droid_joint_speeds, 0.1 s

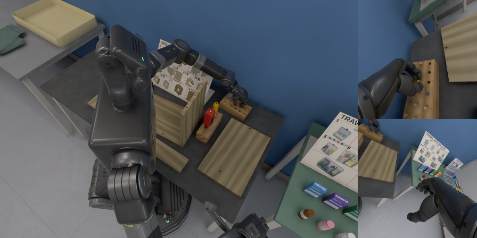R joints 15 47 24 132 72 -108 2, 338 -338 332, 1 0 -100, 90 43 1, 74, tips 15 2 124, 21 91 125, 4 91 125, -12 92 122, -28 94 108. L joints 60 54 -84 74 65 -30 19, 557 359 61, 0 1 -100, -98 20 0, 14, tips 15 -32 124, 24 -61 125, 6 -62 125, -10 -40 66, -22 -39 59. Torso joints 328. Base. Camera 136 -400 1050, 4 56 -83, 100 -7 0

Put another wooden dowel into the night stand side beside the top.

[0.00, 0.00, 0.00, 0.00, 0.00, 0.00, 0.00, 0.23, 0.000, 0.000, 0.000, 0.000, 0.000, 0.000, 0.000, 0.000, 0.000, 0.000, 0.000, 0.000, 0.000, 0.000, 0.000, 0.00, 0.00, 0.00, 0.00, 0.00, 0.00, 0.00, 0.95, 0.000, 0.000, 0.000, 0.000, 0.000, 0.000, 0.000, 0.000, 0.000, 0.000, 0.000, 0.000, 0.000, 0.000, 0.000, 0.000, 0.000, 0.000, 0.00]
